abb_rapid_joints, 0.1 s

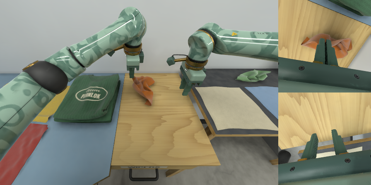R joints 118 41 -104 101 -111 103 -65, 513 -201 970, 0 -1 -100, 100 0 0, 32. L joints 96 6 -67 72 125 -142 32, 581 35 1003, 12 8 -99, 99 11 13, 2. Torso joints 256. Base. Head 0 46. Camera 182 0 1291, 70 0 -72, 0 -100 0
T_ROB_R: MoveAbsJ [117.7,41.4,-103.9,101.1,-110.9,102.9,-64.5], vmax, fine, tool0;
T_ROB_R: g_MoveTo 32.0;
T_ROB_L: MoveAbsJ [96.5,6.2,-67.2,71.6,124.5,-142.0,31.6], vmax, fine, tool0;
T_ROB_L: g_MoveTo 2.2;
Set_torso [255.5];
Set_base [0.0,0.0,0.0];
Set_head [0.0,45.7];

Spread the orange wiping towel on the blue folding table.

T_ROB_R: MoveAbsJ [117.9,41.4,-103.9,101.2,-110.9,103.1,-64.6], vmax, fine, tool0;
T_ROB_L: MoveAbsJ [103.5,7.3,-72.0,75.9,129.8,-140.3,34.7], vmax, fine, tool0;
T_ROB_L: g_MoveTo 0.0;
Set_torso [254.4];
Set_base [0.1,-0.2,0.0];
